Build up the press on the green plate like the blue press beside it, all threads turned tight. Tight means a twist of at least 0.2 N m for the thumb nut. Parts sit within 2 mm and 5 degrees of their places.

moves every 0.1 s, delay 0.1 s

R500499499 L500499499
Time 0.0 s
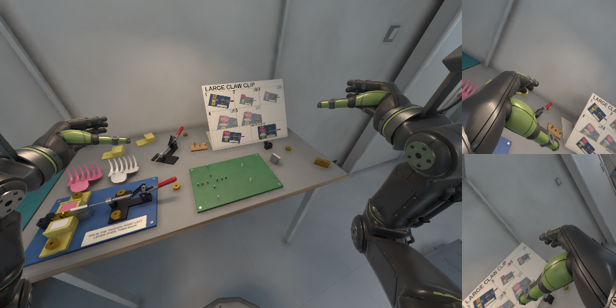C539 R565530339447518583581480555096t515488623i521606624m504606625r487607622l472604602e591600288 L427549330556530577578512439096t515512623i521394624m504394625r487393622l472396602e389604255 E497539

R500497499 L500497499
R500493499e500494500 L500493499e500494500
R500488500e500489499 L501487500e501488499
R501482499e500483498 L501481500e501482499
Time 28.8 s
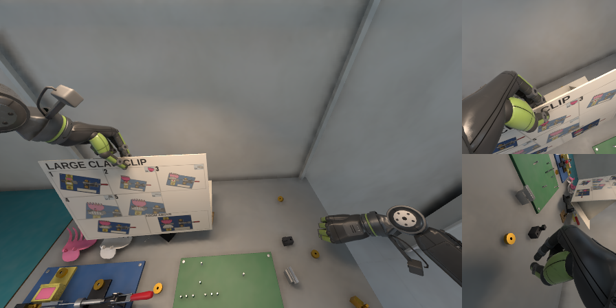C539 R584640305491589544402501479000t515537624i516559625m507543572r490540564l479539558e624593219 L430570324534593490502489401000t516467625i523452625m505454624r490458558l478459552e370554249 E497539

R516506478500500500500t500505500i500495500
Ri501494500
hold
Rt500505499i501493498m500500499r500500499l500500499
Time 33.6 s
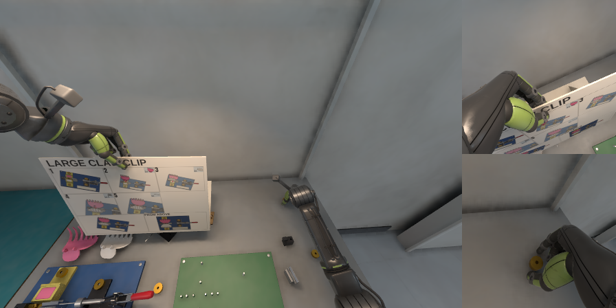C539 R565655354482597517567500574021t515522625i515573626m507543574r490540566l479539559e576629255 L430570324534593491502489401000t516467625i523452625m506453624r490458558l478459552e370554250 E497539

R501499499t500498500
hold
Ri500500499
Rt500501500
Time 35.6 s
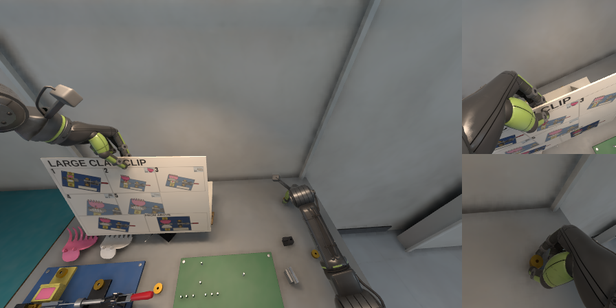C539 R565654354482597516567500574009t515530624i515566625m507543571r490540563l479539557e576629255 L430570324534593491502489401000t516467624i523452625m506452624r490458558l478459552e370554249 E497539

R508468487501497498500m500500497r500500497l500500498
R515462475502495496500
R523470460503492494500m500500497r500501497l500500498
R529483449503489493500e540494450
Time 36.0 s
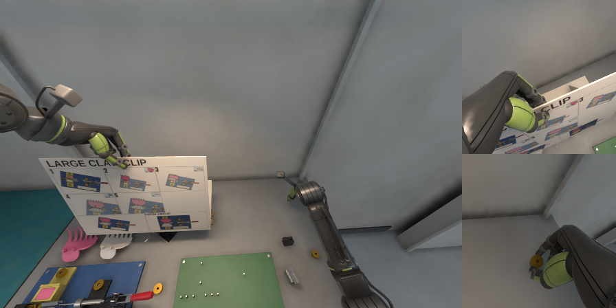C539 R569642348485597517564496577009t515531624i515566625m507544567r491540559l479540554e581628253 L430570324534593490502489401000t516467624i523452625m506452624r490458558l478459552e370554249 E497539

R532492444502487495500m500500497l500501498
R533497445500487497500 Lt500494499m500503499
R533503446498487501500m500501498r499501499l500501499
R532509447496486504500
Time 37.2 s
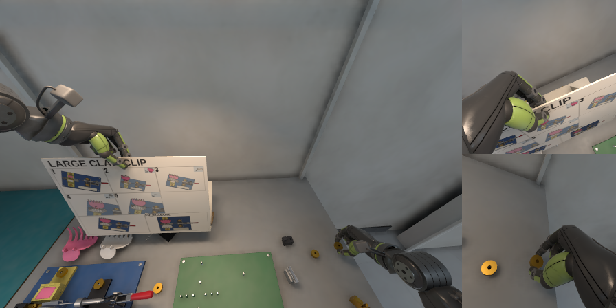C539 R596649301478597507528499596010t515531624i515566625m507545563r490543556l478542550e606607198 L430570324534593491502489401000t516467625i523452625m506453625r490458558l478459552e370554250 E497539

hold
hold
hold
R500500500
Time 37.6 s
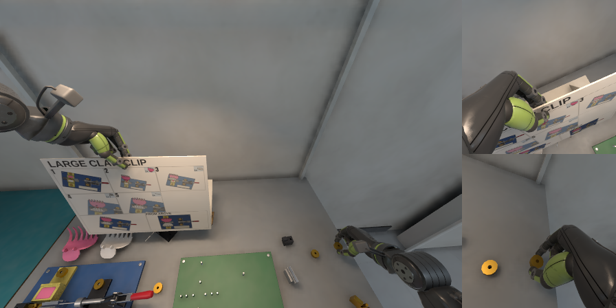C539 R596649301478597507529500596010t515531624i515566625m507545563r490543556l478542550e606607198 L430570324534593491502489401000t516467625i523452625m506453625r490458558l478459552e370554250 E497539

hold
R500499500
hold
hold
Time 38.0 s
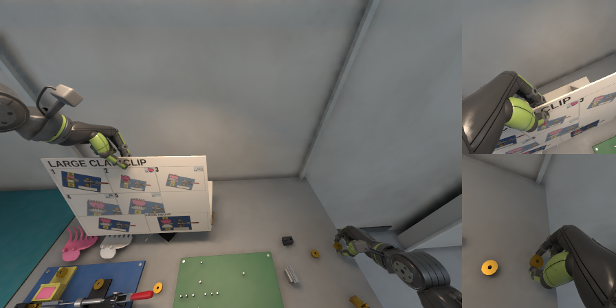C539 R596649301477597507529500596010t515531624i515566625m507545563r490543556l478542550e606607198 L430570324534593491502489401000t516467625i523452625m506453625r490458558l478459552e370554250 E497539

R500506500
R500513499
R500514499
R500511499
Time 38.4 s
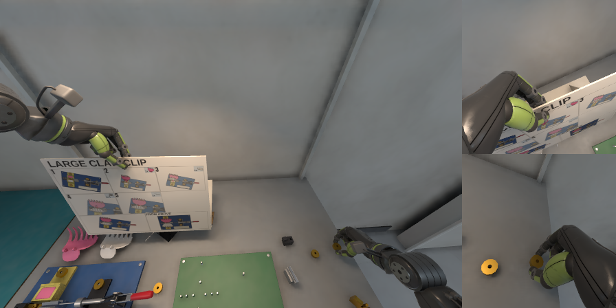C539 R596651302478597507529500596010t515531624i515566625m507545563r490543556l478542550e605608198 L430570324534593491502489401000t516467625i523452625m506453625r490458558l478459552e370554250 E497539

R500506499
hold
hold
hold
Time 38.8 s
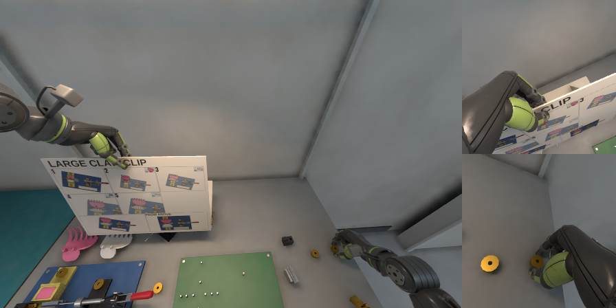C539 R596655301477597507529500596010t515531624i515566625m507545563r490543556l478542550e604609198 L430570324534593491502489401000t516467625i523452625m506453625r490458558l478459552e370554250 E497539

Rt500505499i501494499
Rt500501500i500499500
Rt500498500i500502500
R501499500t500496500i500504500
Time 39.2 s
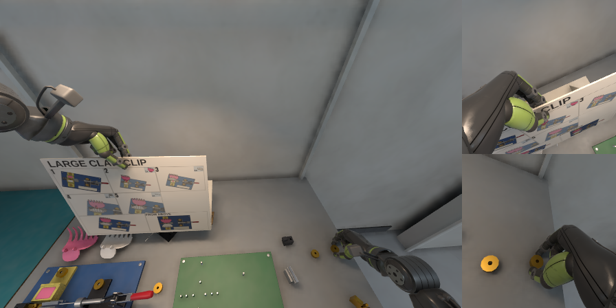C539 R596655301478597507529500596011t515530624i515567625m507545563r490543556l478542550e604609198 L430570324534593491502489401000t516467625i523452625m506453625r490458558l478459552e370554250 E497539

Rt500495500i500505500
Ri500503500
Rt500496500m500499504r500498504l500499503
Rt500497500m500500506
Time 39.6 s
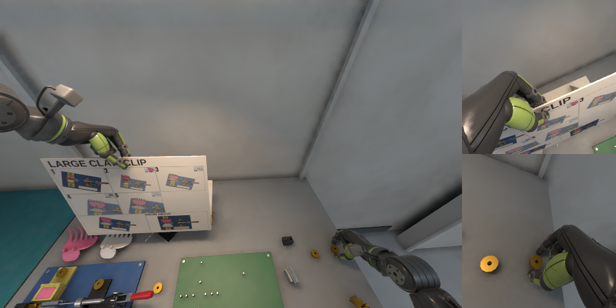C539 R596655301478597507529500596018t515525624i515572625m507545563r490543556l478542550e604609198 L430570324534593491502489401000t516467625i523452625m506453625r490458558l478459552e370554250 E497539

Rt500497500m499500507r500498507l501498506
Ri500501500m499500506l500499503
R500495500m500500502 L503498500
R500488500m500500502r500500502l500500502 L509498500
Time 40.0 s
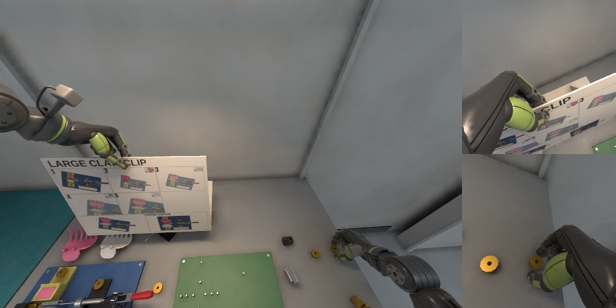C539 R596655301478597507529500596021t514522624i515572625m506544570r490541562l478540556e604609198 L430570324534593491502489401000t516467625i523452625m506453625r490458558l478459552e370554250 E497539

R500476501501498499500m500500502r500500502 L519498501
R500461502503493497500r500500502 L531499503
R501453505506484493500m500500502r500500502l500500502 L542499504
R501453510509474487500 L552498505
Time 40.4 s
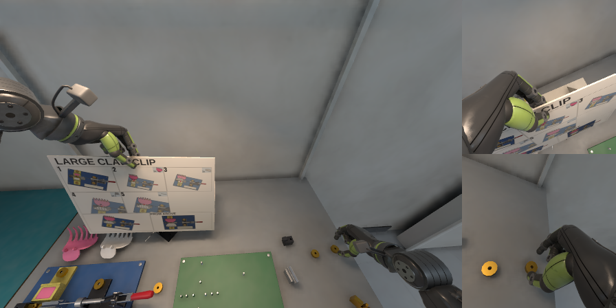C539 R596647302479597508526498596022t514522624i515573625m506544572r490541565l478540558e608605199 L436570325534593491502489401000t516467625i523452625m506453625r490458558l478459552e372554256 E497539

R500455513510467483500 L557498506
R500455513510464481500m500500501l501499501 L559498506e529490544
R500457513508464481500e522476519 L559498505
R500460512506466481500e517485524 L558498505
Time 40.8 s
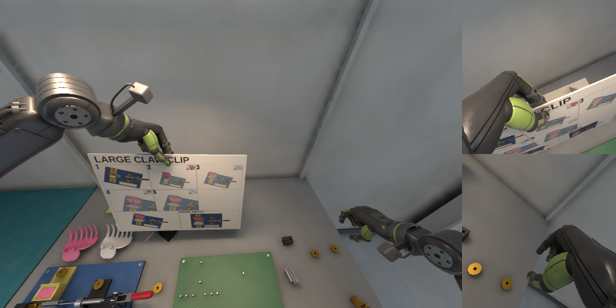C539 R596625307498599516477483596022t514522624i515573625m506543574r490541566l478539559e620591203 L461570327534594490502489401000t516467625i523452625m506453625r490458558l478459552e382552274 E497539

R500467509504473484500 L557499505
R499477505503482489500 L557498505
R499487502501490494500 L557498504
R499494500500495497500 L557497504
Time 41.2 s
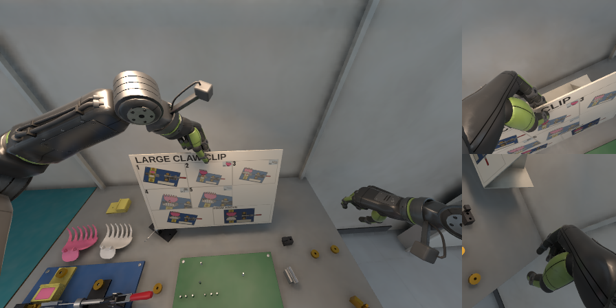C539 R597612311512596524440487579021t514522624i515573625m506543574r490540566l479539560e626584211 L483570329534594490502489401000t516467625i523452625m506453625r490458558l478459552e400547290 E497539

R500497499 L557498504e552490523
R499498499 L557498505e552489518
L557498505501500499500e553490514
L556498505
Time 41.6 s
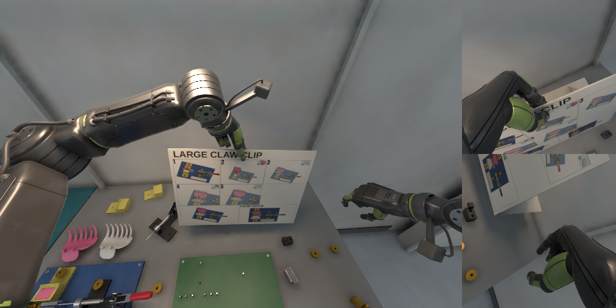C539 R597610312514596526434490575021t514522624i515573625m506543574r490540566l479539560e627583213 L512570332534594490502488401000t516467625i523452625m506453625r490458558l478459552e422543301 E497539

L551502504
L540509503
L525516501m500504497
L510522500
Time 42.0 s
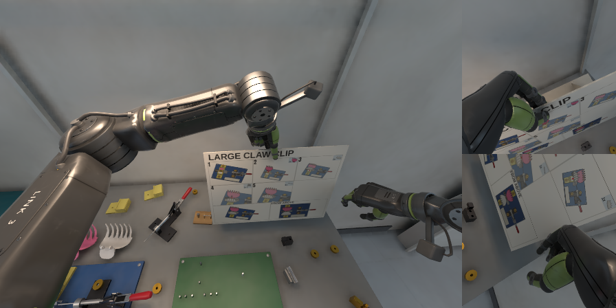C539 R596610312514596525434490575021t514522624i515573625m506543574r490540566l479539560e626583213 L534572334534594490502489401000t516467625i523452625m506453625r490458558l478459552e442542304 E497539

L501525499
L498525499
L498524502e499510501
L498524506m499503499
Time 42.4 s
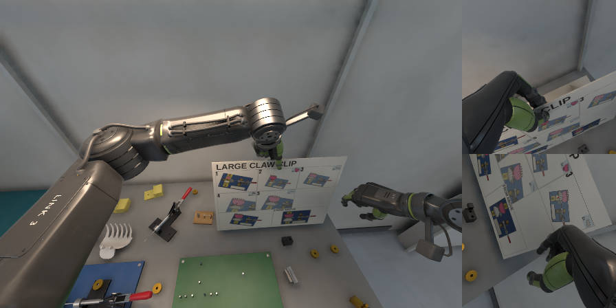C539 R596610312514596525434490575021t514522624i515573625m506543574r490540566l479539560e626583213 L537583334534593490502489401000t516467625i523452625m507453624r490458558l478459552e445548305 E497539

L498521514
L499517522
L498513526
L499513526
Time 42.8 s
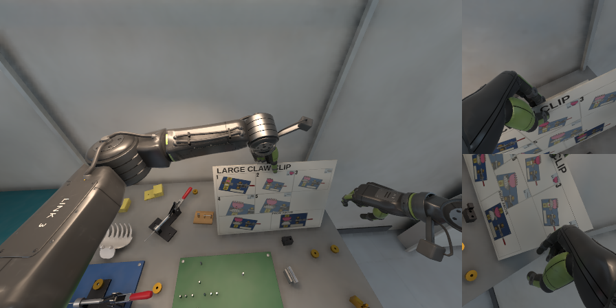C539 R597609312514596526434490575021t514522624i515573625m506543574r490540566l479539560e627583213 L537591339535593491502489401000t516467625i523452625m506453624r490458558l478459552e445553305 E497539

L499513525
L499512523
L500510519
L500507514
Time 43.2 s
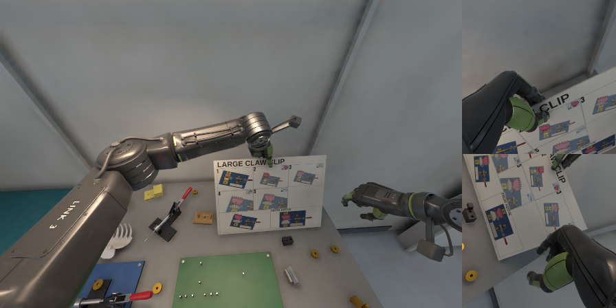C539 R597609312514596525434490575021t514522624i515573625m506543574r490540566l479539560e627583213 L537596351535593490502489401000t516467625i524451625m506453624r490458558l478459552e447556305 E497539

L499506509m500501500
L500506505
hold
hold
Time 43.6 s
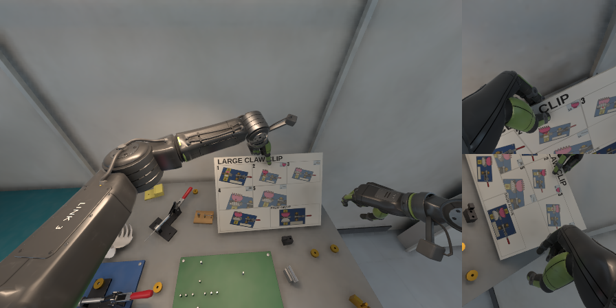C539 R597609312514596526434490575021t514522624i515573625m506543574r490540566l479539560e627583214 L537597358535593490502489401001t517470625i523452625m506455624r490458558l478459552e449557306 E497539

hold
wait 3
R499499501
hold
hold
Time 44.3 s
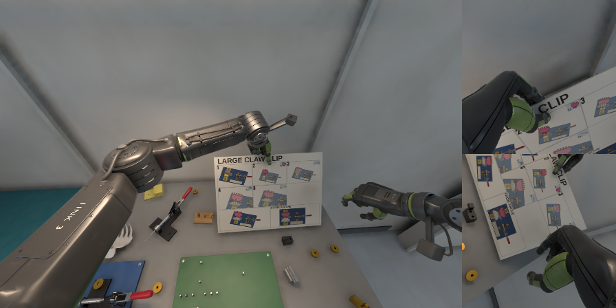C539 R597609312514596526434490575021t514522624i515573625m506543574r490540566l479539560e627583214 L537597358535593490502489401002t517470625i523452625m506455624r490458558l478459552e450557306 E497539

hold
Rt501499501i500501501m500500501
Rt500492502i501510502m499501512
Rt500480502i503520502m498512533
Rt500472499i507526499m498541546
Rt501475497i506520498m500555538
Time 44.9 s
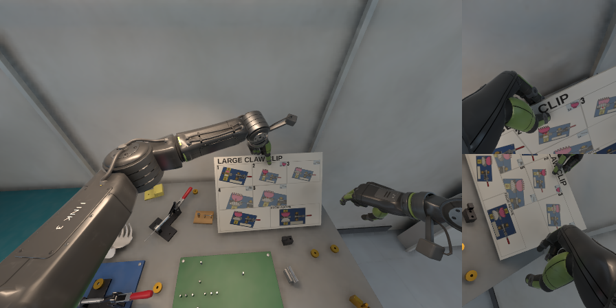C539 R597609312514596526434490575036t514513626i516584628m506544589r490540566l479539560e627583214 L537597358535593490502489401002t517470625i523452625m506455624r490458558l478459552e450557306 E497539

Ri506513497m502549517
Rt500493498m502527502
Rm501512499
hold
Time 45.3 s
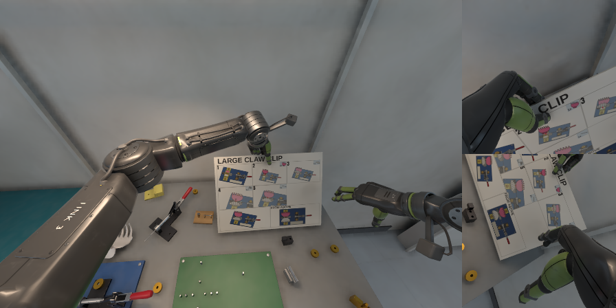C539 R597609312514596526434490575096t515489623i523605625m506602626r490540566l479539560e627583214 L537597358535593490502489401002t517470625i523452625m506455624r490458558l478459552e450557306 E497539

Rt500511501i500488501m500488500 L499506500t500495499i499501500
Rm500488500 Lt501500500i500501500
Rt500515501i500488500m500488500 Lt500502500i500498500m500498500
Rt500512500i500490500m500488500 Lt499503500i500496500m500495500
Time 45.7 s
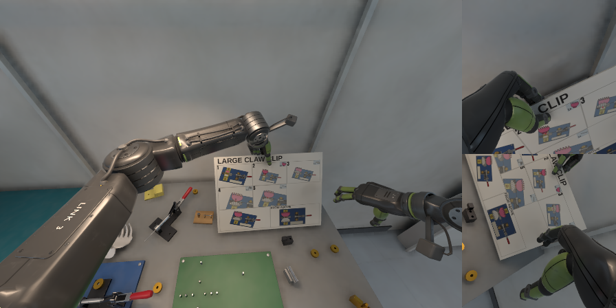C539 R597609312514596526434490575090t515494624i524598626m506599625r490540566l479539560e627583214 L537598358535593490502489401003t517471625i523451625m506455624r490458558l478459552e449558306 E497539

Rt500513500i500489500m500488500 Lt499506499i501485500m500483501r500500502l500500502
Rt500513500i500489500m500488500 Lt498515498i501471499m500477501r500500503l500500503
Rt500512500i500489500m500488500 Lt498514498i500478500m500480501r500500504l500500503
Rt500501500i500497500m500496500 Lt497510498i500486500m500486501r500500504l501502504
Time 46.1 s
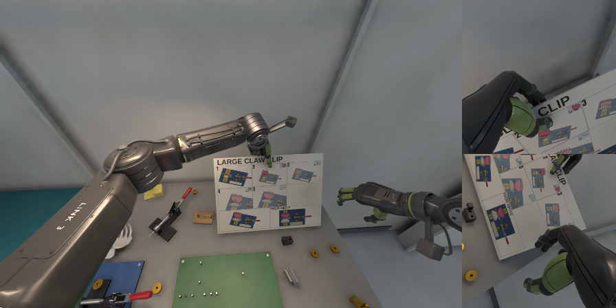C539 R596609312514596525434490575056t515512624i524582626m506582625r490540566l479539560e627583213 L537599357535593490502489401028t517482625i524439626m506440625r490458559l478459554e449558305 E497539

Rt500503500i500498500m500498500r500500499l500500499 Lt499501499i500497500m500493500r500503504
Rt500502500i500495500m500496500r500499500l500501500 L499498498t500493501r500502504l501501503
Lt500490501
Rt500504500
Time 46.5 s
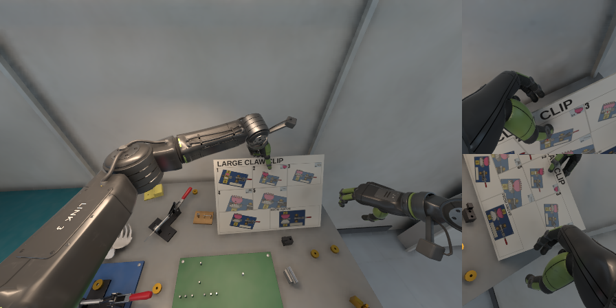C539 R596609312514596525434490575044t515517625i524577626m506576625r490540566l479539559e627583213 L537599357535593490502489401048t515489624i524426625m506426625r490460564l479461558e449558305 E497539

Rt500504499m500498499r500500499 Lt500494500r500500501l500500501
Rt500502500m501500500r500501500l500499500 Lt500495500
Rt500501500 Lt501495500
hold
R494499501501499500500 L499495500t501494499
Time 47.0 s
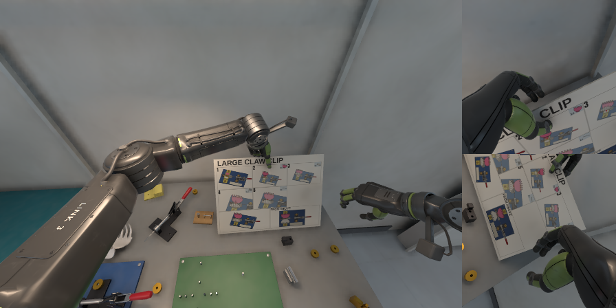C539 R596609312514596525434490575036t515521624i524572626m507572625r490540566l479539560e626583213 L537599357535593490502489401042t515483625i524426625m506426625r490460566l479461560e449558305 E497539

R485499505501498500500m499500500 L499487499e503487500
R472502511501495501500 L493475497502501501500t500495499e495478500
R459507517501492502500 L482464493505503502500t500497500e481474499
R457510516501492502500 L467467486509506504500t499502500e464481498
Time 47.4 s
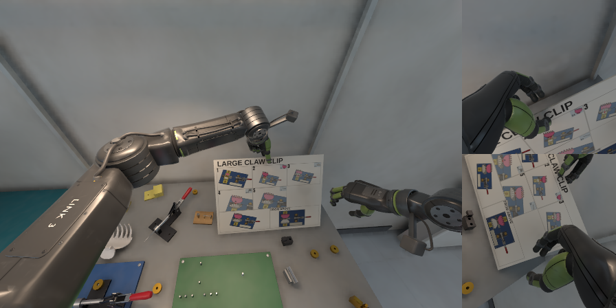C539 R588611316511596527431488571036t515521624i524572626m506573625r490540566l479539560e628580217 L534592357533594492501491400037t516478624i524426625m506426625r490460566l479461560e448553305 E497539

R466509512501494501500 L453477481514509505500e448488495
R480506506501497501500 L446487478516510507500t500503500e440493490
R491502501 L444492476516511508500e441494485
R498499499 L444492476515512509500e443495480
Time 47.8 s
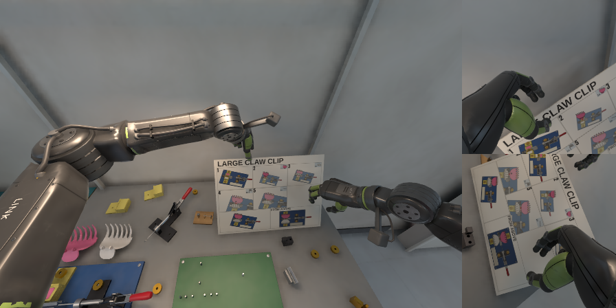C539 R576615320508596528426487566036t515521624i524572626m506573625r490540566l479539560e632570229 L518584351527596506490509401039t515480624i524426625m506426625r490460566l479461560e427547302 E497539

L444494476514512509500e442498474
L444498477513511509500e446502470
L443504478511511510500e446503464
L444510479508511510500
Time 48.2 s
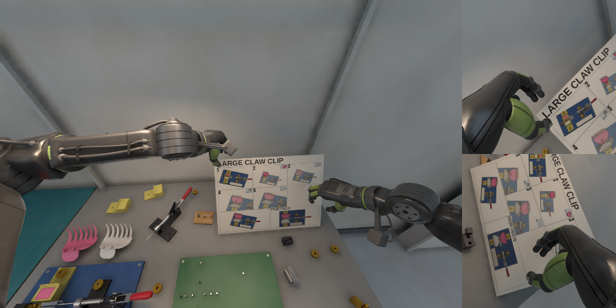C539 R576615321507596529426486566036t515521624i524572626m506573625r490540566l479539560e632570229 L493582342517596524472528408039t515480624i524426625m506426625r490460566l479461560e402546292 E497539

L446516479506511510500
L448521480504511509500
L449526481501511508500
L450530482499511508500
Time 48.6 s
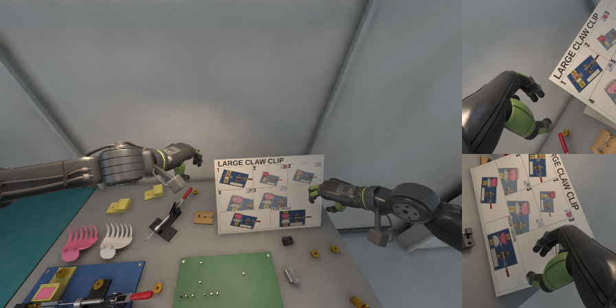C539 R576615321507596529426486566036t515521624i524572626m506573625r490540566l479539560e633570229 L470588334508594532453532418039t515480624i524426625m506426625r490460566l479461560e381550273 E497539

L451531482499511508500
L451531482499510508500
L451531482499510508500
L453530483499510508500
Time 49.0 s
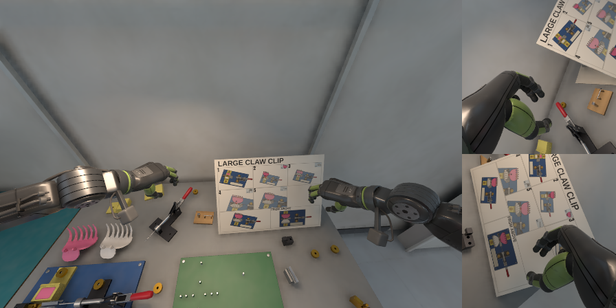C539 R577615321507596529426486566036t515521624i524572626m506573625r490540566l479539560e633570230 L446604326501595530436524427039t515480624i524426625m506426625r490460566l479461560e370555250 E497539

L456531484499510507500
L467529488499507506500
L483524494500504504500
L496515498
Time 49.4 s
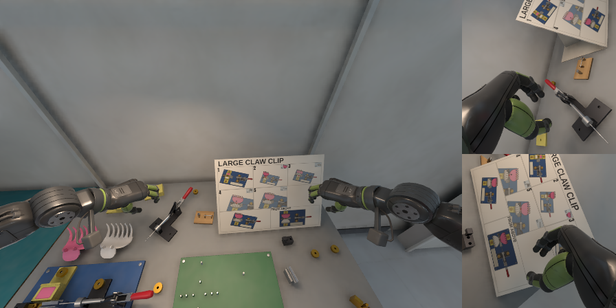C539 R577615321508595529426486566036t515521624i524572626m506573625r490540566l479539560e633570230 L430615321497595530426518435039t515480624i524426625m506426625r490460566l479461560e366558234 E497539

L500507499
hold
hold
hold
L500498500
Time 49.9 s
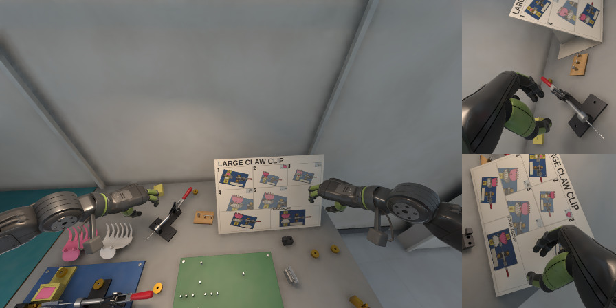C539 R577615321508596529426486566036t515521624i524572626m506573625r490540566l479539560e633570230 L429620320496595530425517436039t515480624i524426625m506426625r490460566l479461560e366558234 E497539

hold
R501500499
hold
R500499499
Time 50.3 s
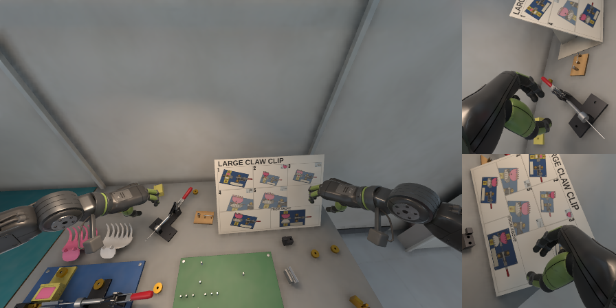C539 R577615321508595529426486566036t515521624i524572626m506573625r490540566l479539560e633570229 L429619320496595530425517436039t515480624i524426625m506426625r490460566l479461560e366558234 E497539

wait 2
B499500499
B492499492
B479497479
B465495464
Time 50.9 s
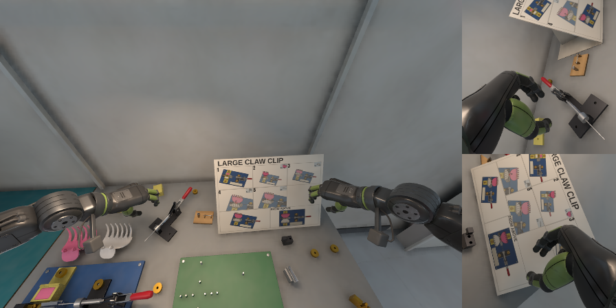C539 R577615321508596529426486566036t515521624i524572626m506573625r490540566l479539560e633570228 L429619320496595530425517436039t515480624i524426625m506426625r490460566l479461560e367558234 E497539

B453494453
B447494446
B445494444
B449494448
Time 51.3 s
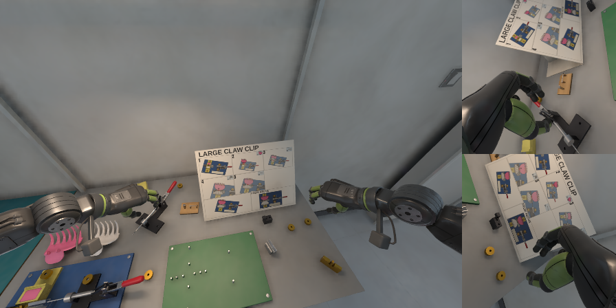C539 R577614320507595529426486566036t515521624i524572626m506573625r490540566l479539560e632571228 L429619319495595530425517436039t515480624i524426625m506426625r490460566l479461560e366558233 E497539

B457495456
B469496468
B483498482
hold
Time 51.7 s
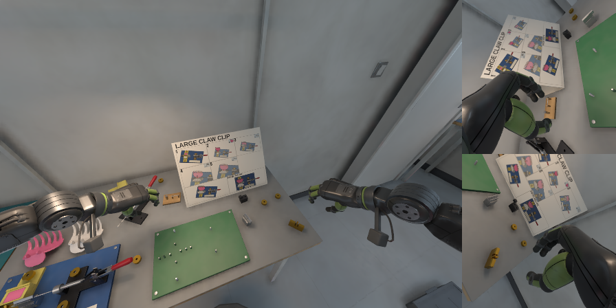C539 R576614322507595529426486566036t515521624i524572626m506573625r490540566l479539560e632570232 L429619321495595530425517436039t515480624i524426625m506426625r490460566l479461560e366558236 E497539

hold
hold
hold
hold
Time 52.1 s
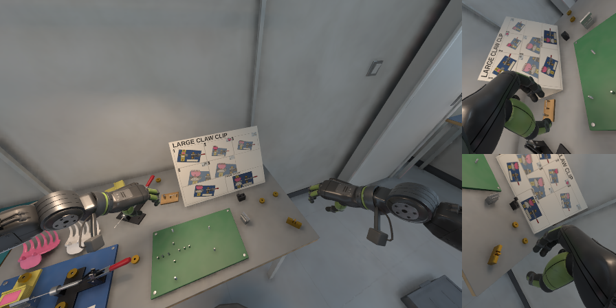C539 R577615321508596528426486566036t515521624i524572626m506573625r490540566l479539560e633570229 L429620320496595530425517436039t515480624i524426625m506426625r490460566l479461560e367558234 E497539

hold
hold
hold
hold
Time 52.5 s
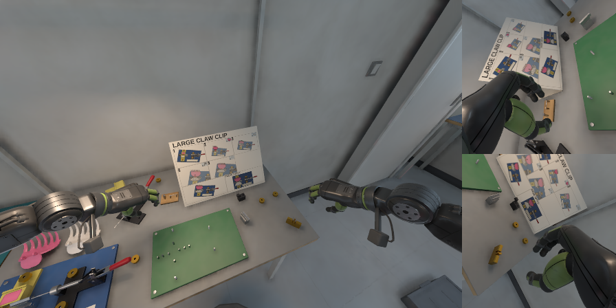C539 R577615321508595529426486566036t515521624i524572626m506573625r490540566l479539560e633570230 L429619321496595530425517436039t515480624i524426625m506426625r490460566l479461560e366558235 E497539

R498503501499505502500
R496506501498511504500
R494511501497519506500e499507505
R493515502497525507500e496519507
